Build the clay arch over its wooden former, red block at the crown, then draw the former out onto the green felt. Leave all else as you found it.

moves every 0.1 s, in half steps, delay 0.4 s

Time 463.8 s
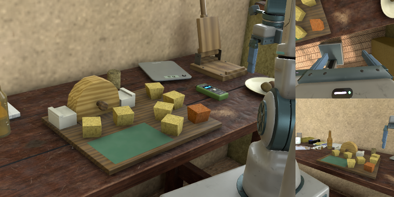C523 R586592523500600500585500552110e572490448

hold
R494502498497502500500
R484506495496506499500
R464514491490514500500
R445522483483522499460
R431526478478526499460
R425526476477528497472
R425528476476528499500
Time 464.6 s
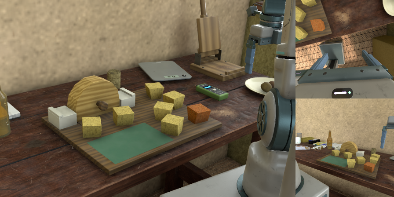C523 R585592523500600498586501551110e571490449

R424530477476528499500
R423530476476530499500
R421528478476530499500
R421528478476530499500
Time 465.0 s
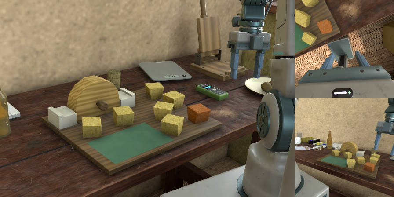C523 R569598518499598482595506531067e567492454

R423528476476528499500
R424528477476528499500
R423530479476530499500
R425534480477530497500
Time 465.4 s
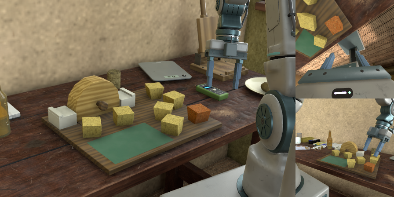C523 R552605513494593464599509508067e562496463

R426534479477528497500
R432534481478528499500
R439530484480524500500
R454522488484518501500
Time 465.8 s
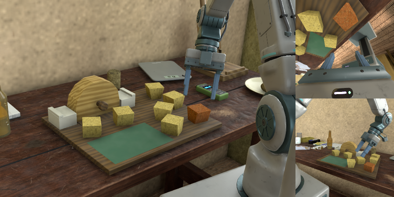C523 R536611508486586450599506484067e556502471

R470514493492512501500
R485508496497508500500
hold
hold
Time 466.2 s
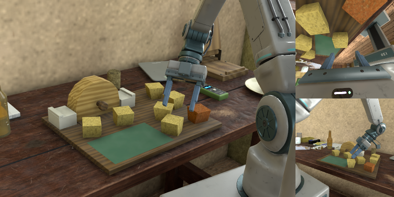C523 R522618505477577441594501465067e550510478

hold
R502506501
R502514504
R504524508499500502500
R506534509
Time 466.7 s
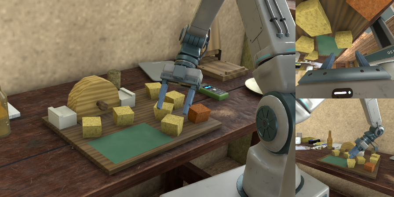C523 R519620504474576440592500461067e549512480

R504542505
R500544503
R500540500
R500532500
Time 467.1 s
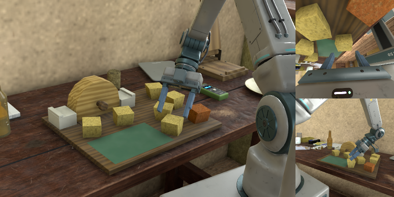C523 R519623505474575439592500461067e549514482

R500520500
R500510500
hold
hold
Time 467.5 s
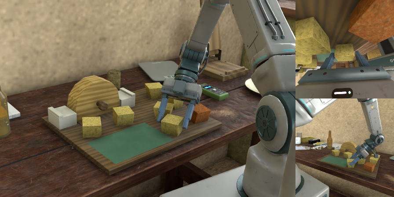C523 R520632506474575439592500461067e548519487

R500500500498500499479
hold
R500500500500500500500
hold
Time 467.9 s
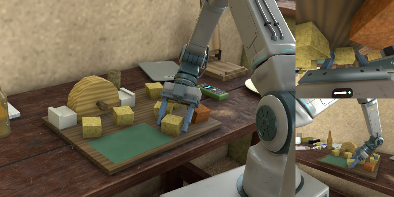C523 R519634506474575439592501461067e548521488

hold
R500500500500500500493
hold
hold
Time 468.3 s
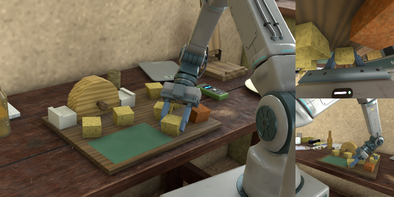C523 R519634506474575439592500461051e548521488

R501488498
R500474500
R497454500
R493442500502500497500
R476440502510504493500
R455444503517506488500
R436452504523508483500
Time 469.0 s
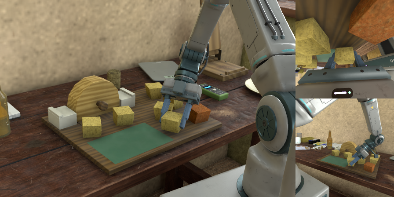C523 R519631506474575439592500461051e548519487

R425460506527510481500
R421464505530510480500
R420466507531510479500
R418468505530510477500
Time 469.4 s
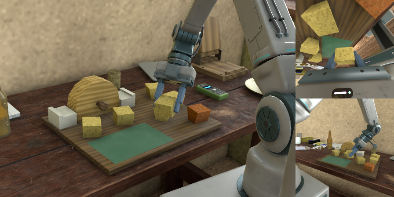C523 R513618506478582447591497458051e546510478

R418472505530510477500
R417476507530510480500
R417476507530510480500
R417480507530510477500
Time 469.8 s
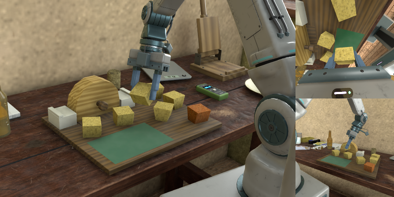C523 R498612507487593466587494451051e537504465

R416484509530512477500
R416490509531512479500
R416494509530510480500
R418504508530510480500
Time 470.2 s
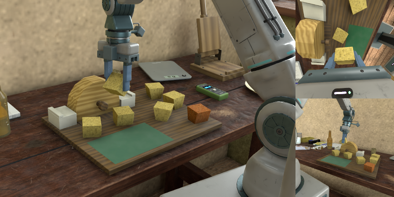C523 R477605509503599490581492442051e525503455

R424514510530510477500
R433530512530510477500
R442542514530510480500
R455548513527508481500
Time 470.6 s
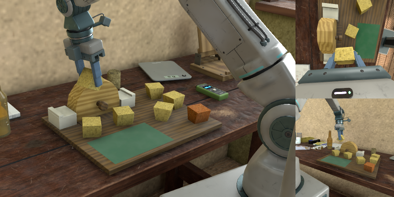C523 R461603511517598509576493435051e509511449

R466546512523508483500
R477536507517506488500
R486522505512502494500
R494508501
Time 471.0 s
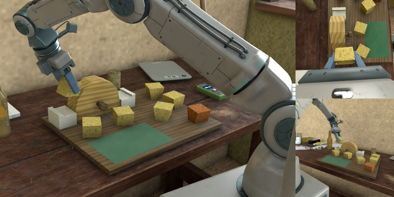C523 R446609513534590528569496428051e492529445

hold
hold
hold
hold
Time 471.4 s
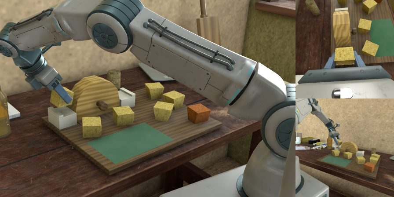C523 R441617515544581538566499425051e484544444

R504504505
R507510508500502497500
R509518512
R510522513
R508518509
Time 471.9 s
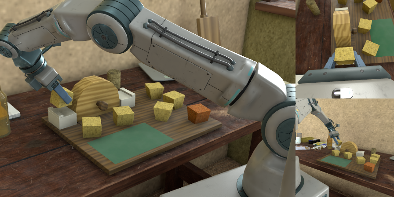C523 R440617515544581539566500425051e483544443

R505514504
R500512500
R500510500
R500506500
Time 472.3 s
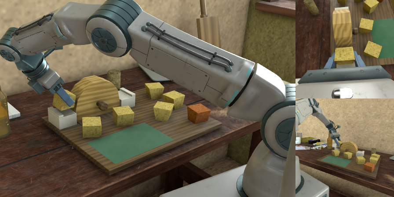C523 R442620517545581538565499424051e483546445

R500504500
hold
hold
hold
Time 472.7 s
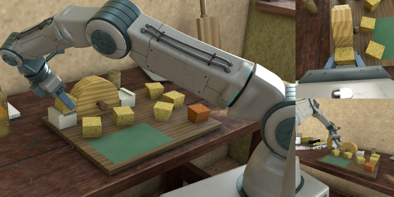C523 R443624518545581538565499424051e483547445

R500500500500500500531
hold
hold
hold
R498496499
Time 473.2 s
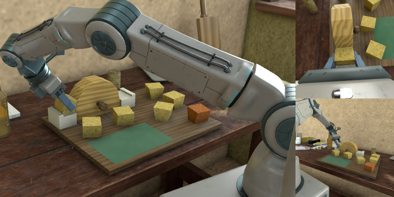C523 R442624518545581538565499424051e483548445

R495488494
R487476488
R479460481
R481454478498494499500
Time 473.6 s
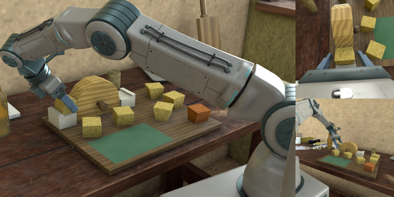C523 R442624518545581538565499424082e483548446

R491456478498484499500
R506462479499476502500
R517468481499470502500
R526476482497466500487
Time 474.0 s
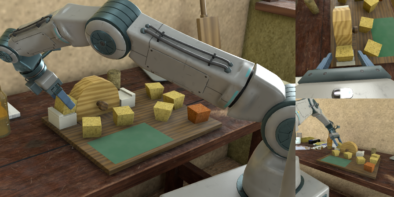C523 R440619515545581538565499424082e483547444

R531484483497466500500
R536492482497466500500
R539500482497464500500
R539508482497464500500
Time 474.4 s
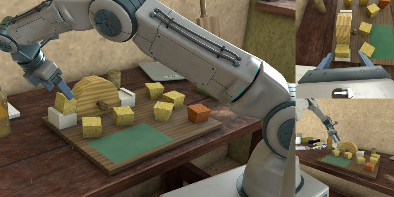C523 R439612511539581543575499434082e486534437

R538512483498464503500
R538516483498466503500
R537518485497466500500
R534524485497466500500
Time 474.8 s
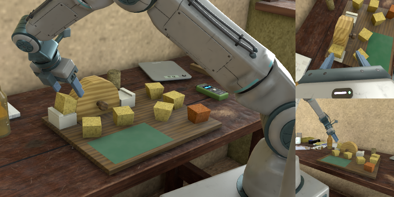C523 R448609507525582551591498459069e495519431

R530530487497464500500
R526532489497466500500
R520532490497470500500
R516526492499476502500
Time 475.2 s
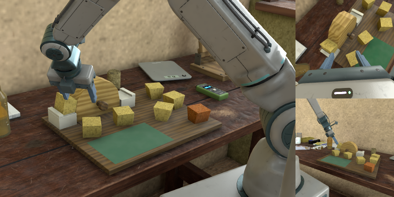C523 R455612504512583554598499481069e503510427

R511518496499484502500
R505510496
R501504498500498500500
hold
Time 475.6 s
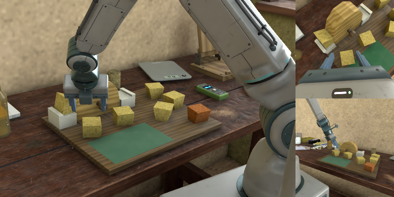C523 R461619501496585553600499510069e507506427

hold
hold
R502512501
R502526501
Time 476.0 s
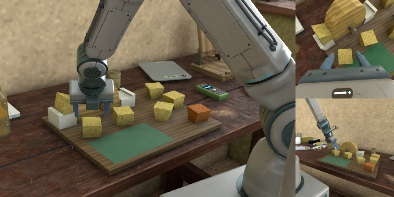C523 R462622500491585552599500517069e507506426

R500538500
R501542498
R501540498
R500532500
R500520500
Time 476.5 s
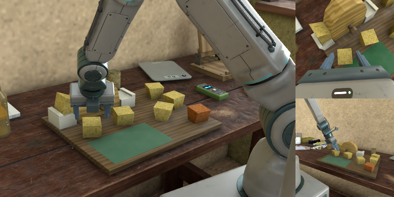C523 R463625500491585552599499517069e505508426

R502508501
hold
R500500500
R500500500500500500477
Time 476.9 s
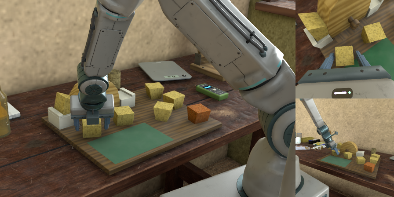C523 R463633500491585552599499517069e498514424

hold
hold
R500500500500500500492
hold
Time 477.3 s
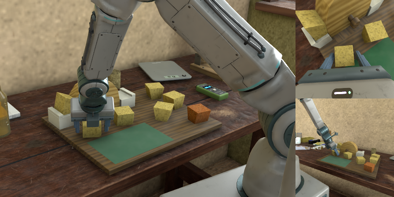C523 R463634500491585552599499517069e498515424

hold
R500490500
R500476500
R502456501
R503440502497502500500
R502434504490506503500
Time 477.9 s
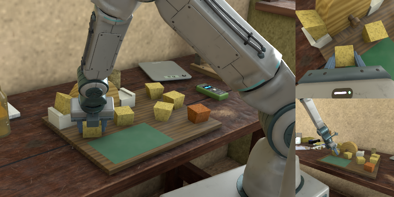C523 R463634500492585553599499517051e497515424

R506434509482510507500
R508438513476514509500
R509442517473518509500
R510448523472520511500
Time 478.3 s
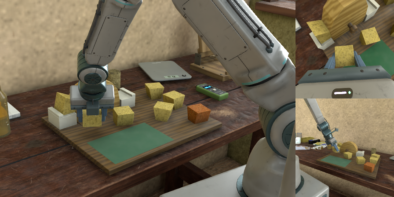C523 R463626500492585552599500517051e504508426

R511454528469520511500
R516460535469520511500
R517464541469518511500
R519472545472518511500
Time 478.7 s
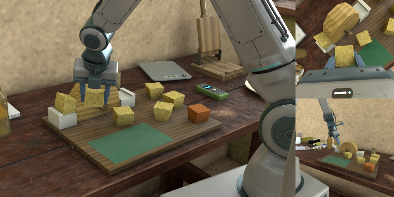C523 R465611503491593536600508504051e520500439

R519478547472520511500
R520484550470520510500
R520490553469520511500e522528567
R520498553469520511500
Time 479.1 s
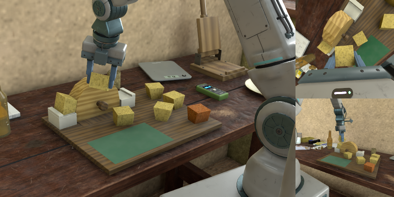C523 R467604510488598518598515488051e530498450

R522500554472520511500
R520506553472520511500
R520510553472520511500
R517516553469520511500
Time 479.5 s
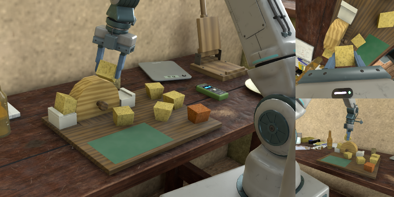C523 R472600522480598496593518468051e534503462

R517520551469520511500
R515526549470518510500
R513530545472518511500
R508536539472520511500
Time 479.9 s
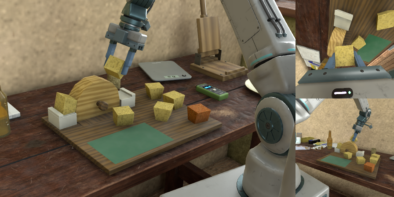C523 R477602533470593478586516451051e538512476

R506540532472520511500
R505542526473518509500
R504538521476516509500
R502528514482512507500
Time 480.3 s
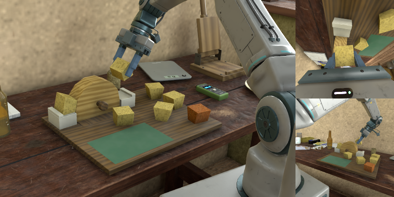C523 R479608544459583463576510436051e541526490

R500516507492506504500
R499506504496504502500
hold
R500500500500500500500
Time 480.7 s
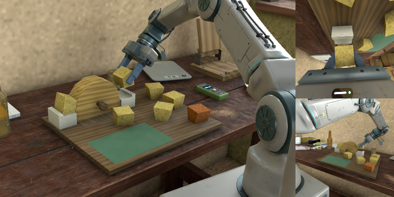C523 R481616549448572454567501426051e543541499

hold
hold
hold
R498504496
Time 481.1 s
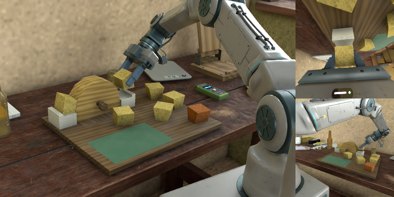C523 R480618550446570453565500424051e544545501

R492508494
R487516490
R486522489501498498500
R489520492
R495514496
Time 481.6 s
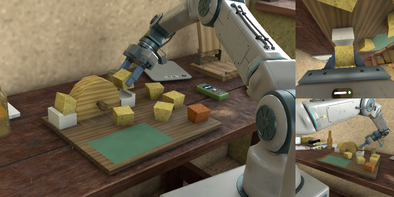C523 R480618549446570453566500424051e544545501

R500512500
R500510500
R500506500
R501502498
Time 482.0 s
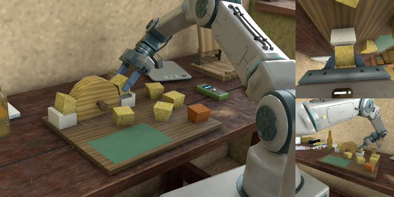C523 R477622547447571453566500425051e542546501

hold
R500500500
hold
hold
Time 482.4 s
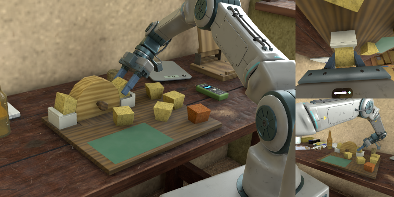C523 R477624547447571453566500425051e542547501

R500500500500500500530
hold
hold
hold
R502498501
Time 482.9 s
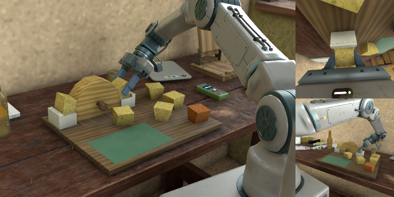C523 R477625547447571453566500425051e542547502

R506492505
R513484510
R523470520
R532462527501502498488
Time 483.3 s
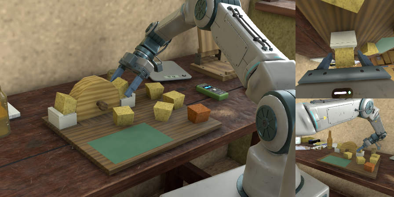C523 R477625547447571453566500425081e542547502

R540468533506506492500
R543478536509512484500
R543490536510518480500
R546500535513520477500
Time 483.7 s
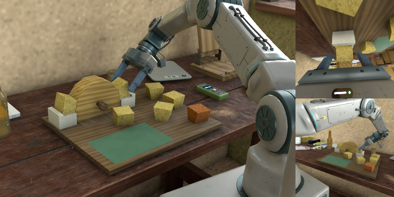C523 R481620550447571453566500425081e543547502

R548508536515522474500
R546510535515522474500
R547518534514522475500
R546520532515522477500
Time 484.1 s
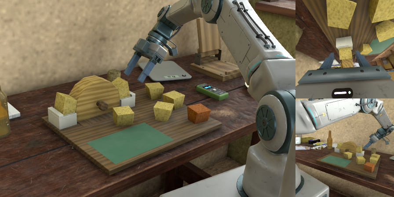C523 R490616558452580464558498418069e545542501

R541522529514520478500
R533518523512516481500
R524514518508510486500
R513508510504506491500
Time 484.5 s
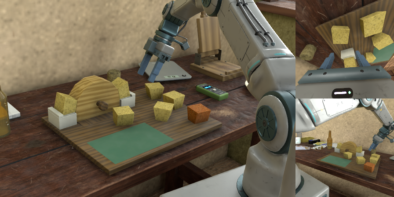C523 R501619566464591480543497410069e545537498

R506504505
hold
hold
hold
